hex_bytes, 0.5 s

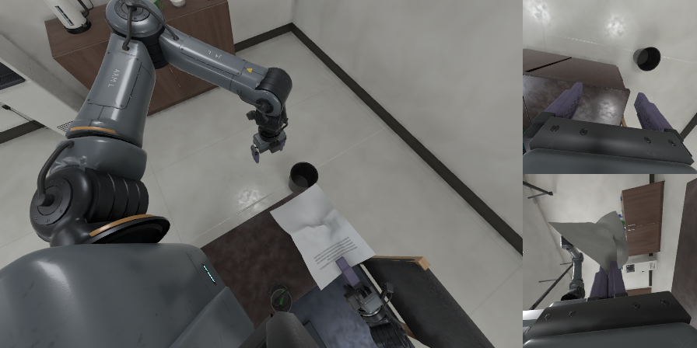R 243 600 -59, -50 -4 87, -2 100 4, 6. L 25 585 314, 0 100 0, 86 0 50, 94. Base. Head 50 69. Camera 1657, 0 93 36, 100 0 0

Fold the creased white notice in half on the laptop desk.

800800800800800800FFF8008008008008008000007CA819814800800
